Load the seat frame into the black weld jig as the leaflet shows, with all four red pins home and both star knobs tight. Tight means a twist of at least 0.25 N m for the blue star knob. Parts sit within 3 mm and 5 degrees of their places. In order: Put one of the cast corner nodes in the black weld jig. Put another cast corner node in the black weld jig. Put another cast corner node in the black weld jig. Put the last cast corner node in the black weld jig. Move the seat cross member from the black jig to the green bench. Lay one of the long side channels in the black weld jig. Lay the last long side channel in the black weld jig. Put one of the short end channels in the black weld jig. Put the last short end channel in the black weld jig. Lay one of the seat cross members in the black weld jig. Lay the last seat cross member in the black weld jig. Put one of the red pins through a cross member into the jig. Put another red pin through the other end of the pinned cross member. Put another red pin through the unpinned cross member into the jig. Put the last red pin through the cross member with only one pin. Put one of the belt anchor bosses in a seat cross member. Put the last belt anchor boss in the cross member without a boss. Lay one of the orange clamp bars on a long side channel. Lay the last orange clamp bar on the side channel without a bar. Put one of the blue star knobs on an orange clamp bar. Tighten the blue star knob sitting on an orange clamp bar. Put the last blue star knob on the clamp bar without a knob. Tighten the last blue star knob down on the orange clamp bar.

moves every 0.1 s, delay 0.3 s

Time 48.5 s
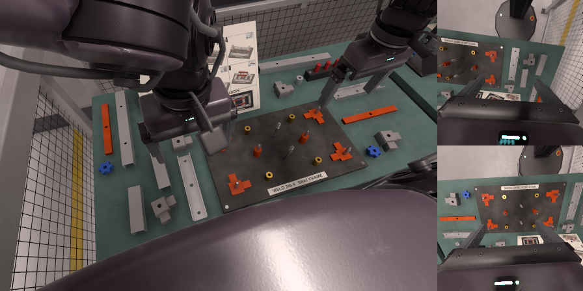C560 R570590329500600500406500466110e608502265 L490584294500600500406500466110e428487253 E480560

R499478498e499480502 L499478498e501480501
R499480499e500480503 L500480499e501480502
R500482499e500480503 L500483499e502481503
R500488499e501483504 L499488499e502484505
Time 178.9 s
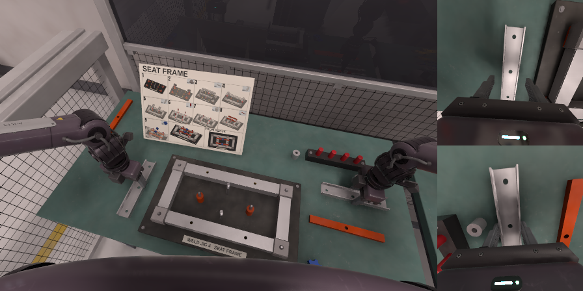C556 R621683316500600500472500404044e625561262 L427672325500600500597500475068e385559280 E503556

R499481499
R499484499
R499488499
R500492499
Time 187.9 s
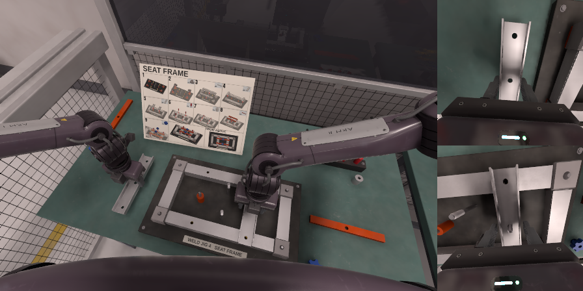C556 R527670301501600500597500475056e590562298 L428673325500600500596499474044e386560281 E503556

hold
hold
L502499499
hold
L502498499
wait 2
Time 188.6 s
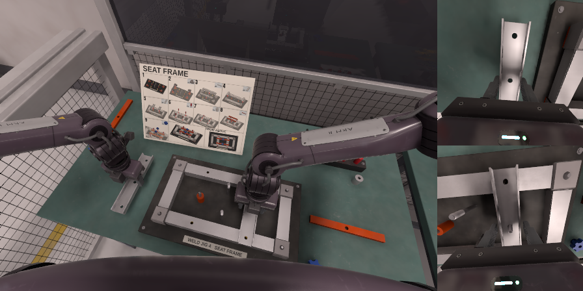C556 R527670301501600500597500475056e590562298 L429672325501600500596499474044e386560281 E503556

hold
R501491498501500501500 L506493497
R501483498501500501486 L514487496
R502478499 L525484493e507494510
R504478501500501500500 L535484491
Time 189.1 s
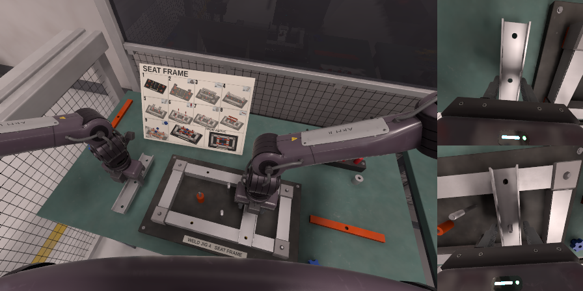C556 R527669301500600500597500475056e591562297 L429672325500600500596499474044e386560281 E503556

R512485507499503500500 L544485489500500501500
R520492515499504500500 L550487488
R530497522500506500500 L553488487
R538499527500508500500 L553489487
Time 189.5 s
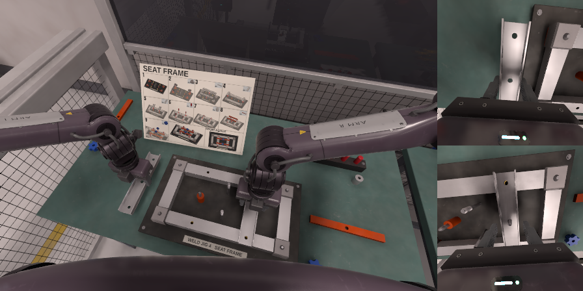C556 R529660303500600501596500473043e595557296 L444665322500600500597500474044e390558286 E503556

R542500529500509500500 L553492486
R542500531500509500500e518493486 L552493487e537504525
R542501532500509500500e514494489 L546495488e538502522
R542502532500509500500e511497491 L539498490e535504517
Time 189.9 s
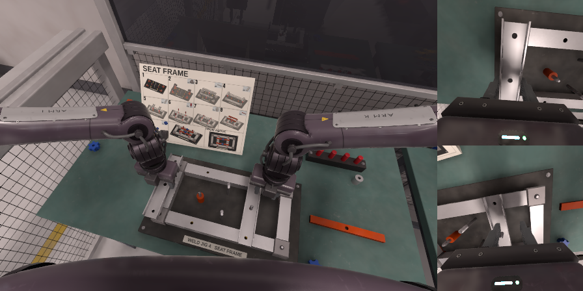C556 R542659312500600500593500464042e604555289 L463661317500600500597500474044e402561297 E503556

R542502532500509500500e507500493 L528502493e527507511
R542502532501509500500e504499496 L517504495
R541502532501509500500e500501501 L507503496
R541502532500509500500 L501500498
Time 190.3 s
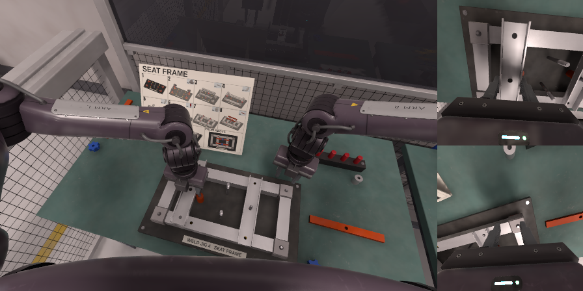C556 R560660327499600500587501451042e609553285 L482660312500600500596500474044e416563304 E503556

R541502531500509499500
R540503530500509499500
R536503528500508500500
R531502524501507500500
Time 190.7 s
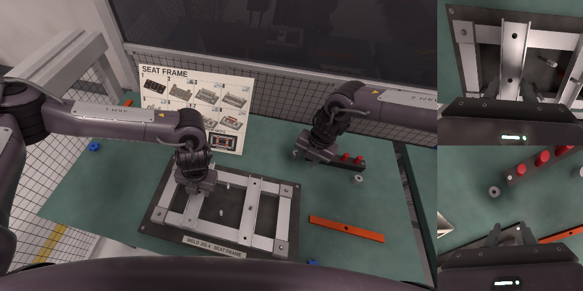C556 R579662341499600500580501440042e609554285 L486661312500600500597500474044e418564305 E503556

R523501517501505499500
R514500510501503499500
R506498504
R501498500500501500500
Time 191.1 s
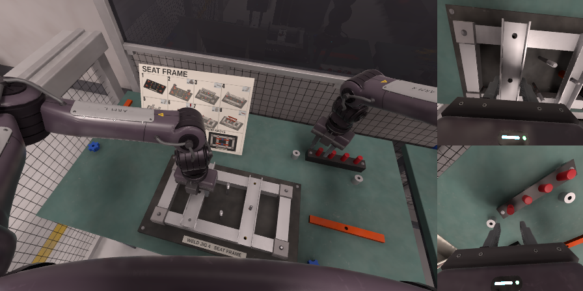C556 R594663353499600500572501431042e604557288 L485661311500600500597500474044e418564305 E503556

hold
hold
hold
hold
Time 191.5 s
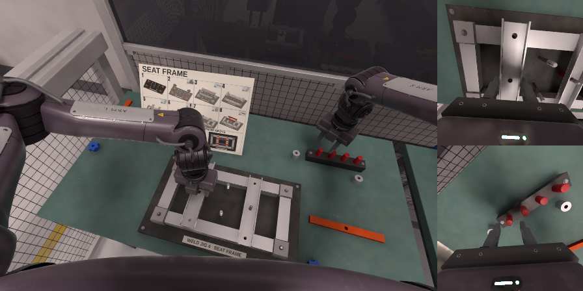C556 R597663356499600500571501429042e603557289 L485661312500600500597500474044e418564305 E503556

R498499498 L498499499
R497499498 L497500499
hold
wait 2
L500499499501500500500
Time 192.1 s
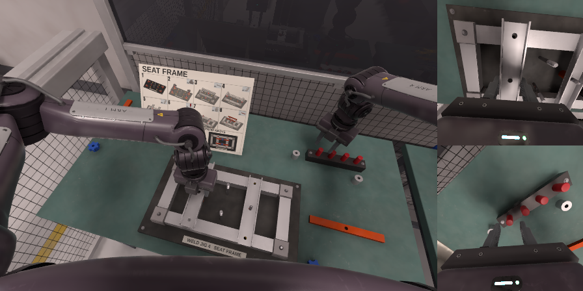C556 R597664355499600500571501429042e603557289 L485661312500600500597500474044e418564305 E503556

L500500499501499500500
R499498498 L500501498
L499503498
L499504499
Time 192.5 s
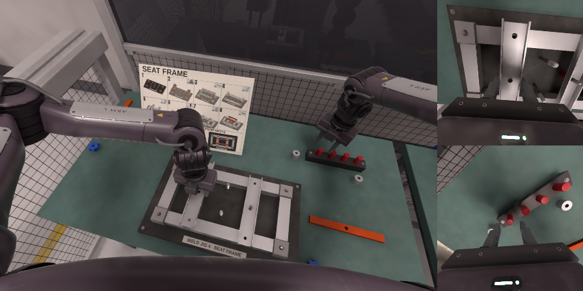C556 R597664355499600500571501429042e603557289 L485662312500600500597500474044e418564305 E503556

L499505499
L499505499
L499504499
L499504499
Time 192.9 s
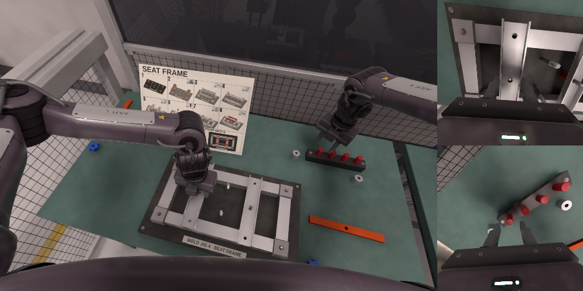C556 R597663355499600500571501429042e603557289 L485664311500600500597501475044e418565305 E503556

L499505499
L499505499
L499504499
L499504499
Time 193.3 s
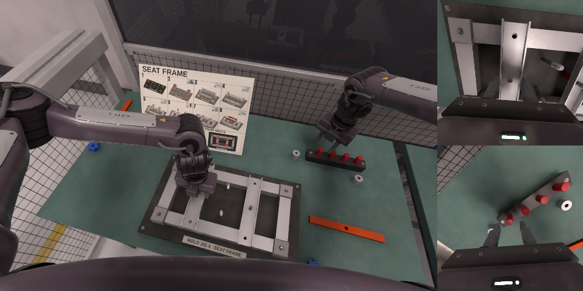C556 R597663355499600500571501429042e603557289 L485667312500600500597500475044e419566304 E503556

L499504499
L499505499
L499505498
L499504498
